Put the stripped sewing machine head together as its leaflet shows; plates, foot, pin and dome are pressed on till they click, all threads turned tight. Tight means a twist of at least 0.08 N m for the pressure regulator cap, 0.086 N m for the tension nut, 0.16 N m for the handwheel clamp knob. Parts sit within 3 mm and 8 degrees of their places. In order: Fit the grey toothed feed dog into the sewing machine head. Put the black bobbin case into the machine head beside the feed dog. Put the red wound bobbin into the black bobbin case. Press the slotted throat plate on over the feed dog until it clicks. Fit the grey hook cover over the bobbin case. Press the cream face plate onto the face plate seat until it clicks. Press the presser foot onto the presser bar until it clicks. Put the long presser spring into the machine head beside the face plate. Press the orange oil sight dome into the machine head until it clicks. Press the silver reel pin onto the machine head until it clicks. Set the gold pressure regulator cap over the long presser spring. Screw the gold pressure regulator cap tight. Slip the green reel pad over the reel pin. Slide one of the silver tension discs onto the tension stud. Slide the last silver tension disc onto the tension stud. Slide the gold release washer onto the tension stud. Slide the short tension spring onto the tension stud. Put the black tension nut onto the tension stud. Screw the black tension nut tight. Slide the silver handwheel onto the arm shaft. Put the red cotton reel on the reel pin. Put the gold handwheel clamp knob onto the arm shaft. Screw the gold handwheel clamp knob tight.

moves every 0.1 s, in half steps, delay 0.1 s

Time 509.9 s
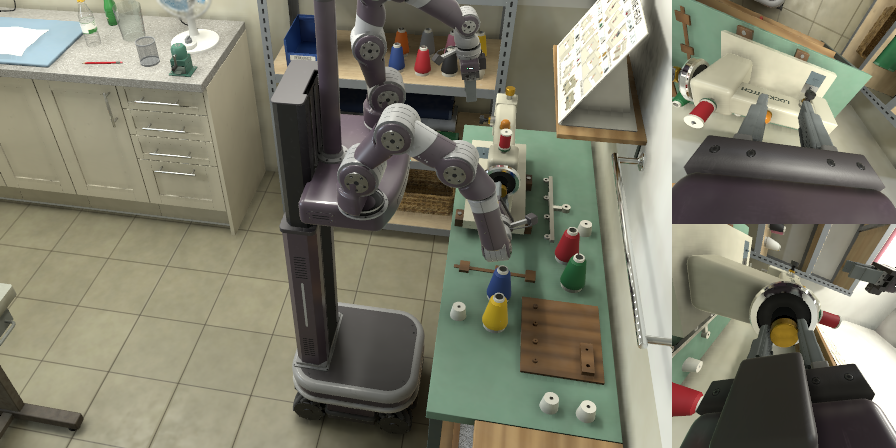C543 R602805609521499598452413509037e562744560 L589768672514599501506498600043e518680668

hold
R500500503
R499500504
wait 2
R499500504511500542500
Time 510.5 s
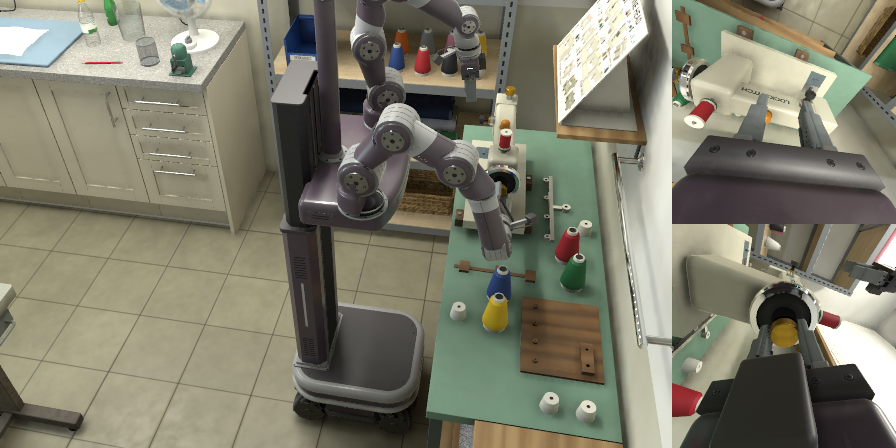C543 R602805609521499598452413509037e562744560 L589768671514599501506498600043e518680668

R499500504519500584500
R499500504523498601500
R499500504523498601500
R499500504523500603500
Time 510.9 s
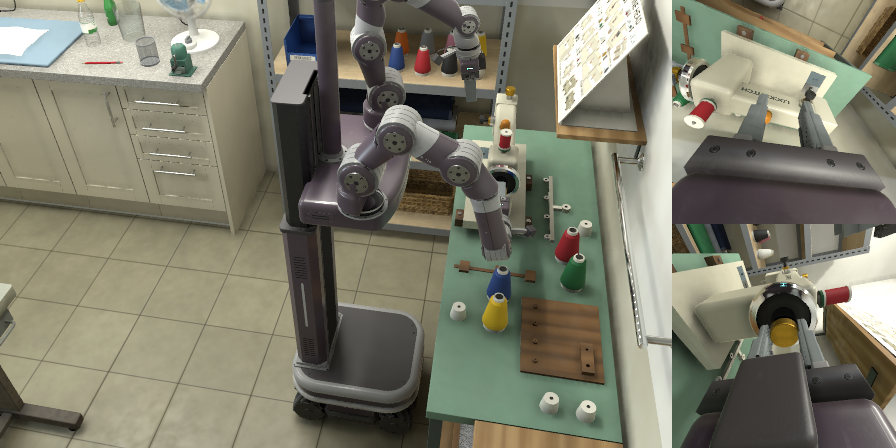C543 R602805609521499598509400497037e564743559 L589768672514599501506498600043e518680668

R499500504523500603500
R499500504523498601500
R499500504522498602500
R499500504522500602500
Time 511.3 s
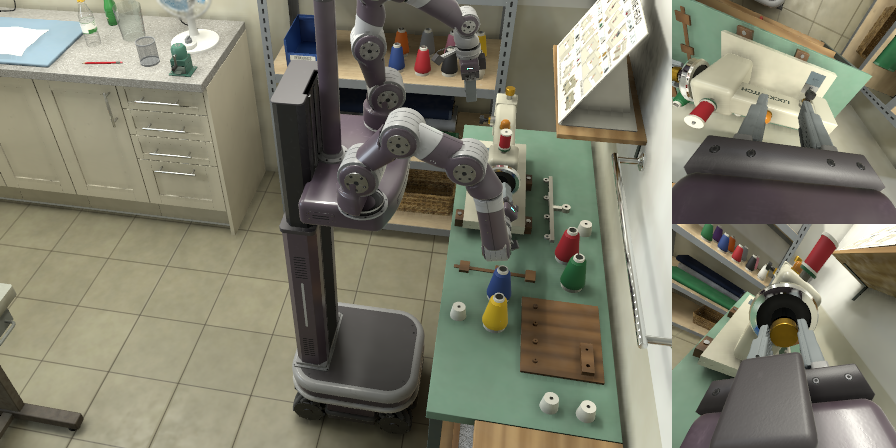C543 R602805609521498598575436483037e567742558 L589768672514599501506498600043e518680668

R499500504522500602500
R499500504522498602500
R499500504522498602500
R499500504523498603500
